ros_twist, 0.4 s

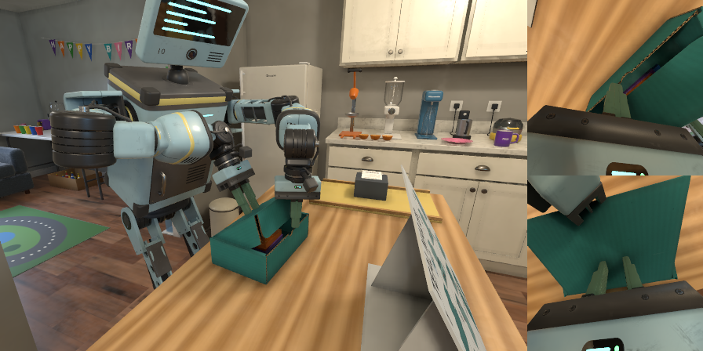R 457 -80 973, 50 6 -86, 12 -99 0, 28. L 566 -30 942, -2 -1 -100, -80 -60 2, 0. Base. Camera 892 -591 1274, -58 76 -30, 80 60 -1

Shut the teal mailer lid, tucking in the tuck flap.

right_twist: {linear: {x: 0.001, y: 0.001, z: -0.003}, angular: {x: 0.00, y: 0.00, z: 0.00}}
right_gripper: {position: 0.028}
left_twist: {linear: {x: -0.008, y: 0.000, z: -0.003}, angular: {x: 0.00, y: 0.00, z: 0.00}}
left_gripper: {position: 0.000}
cmd_vel: {linear: {x: 0.000, y: 0.000}, angular: {z: 0.000}}
